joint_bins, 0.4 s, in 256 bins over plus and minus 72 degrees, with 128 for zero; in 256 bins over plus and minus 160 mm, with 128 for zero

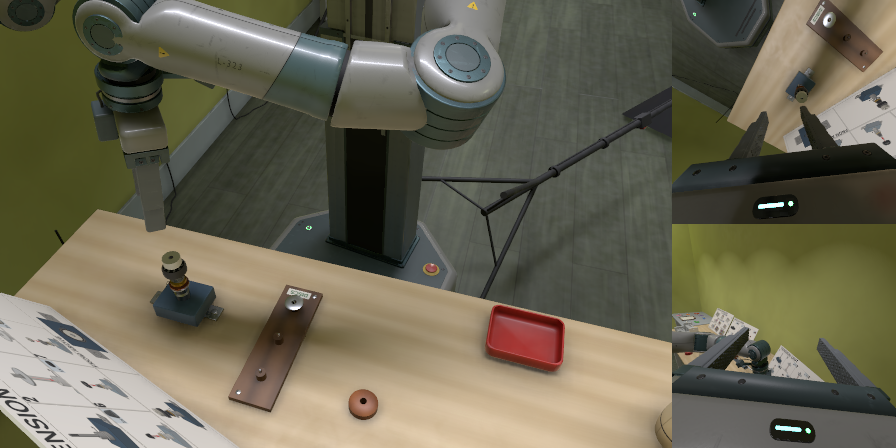R joints 49 35 4 144 -107 81 24, 520 -172 1388, 69 72 -7, 72 -69 0, 128. L joints 69 16 -70 94 71 -96 33, 608 -16 980, 3 -15 -99, 64 76 -10, 60. Torso joints 785. Camera 989 467 1463, -64 -34 -69, -45 89 -2

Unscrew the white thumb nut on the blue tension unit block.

128 128 128 128 128 128 128 255 135 128 115 123 133 133 97 120 128
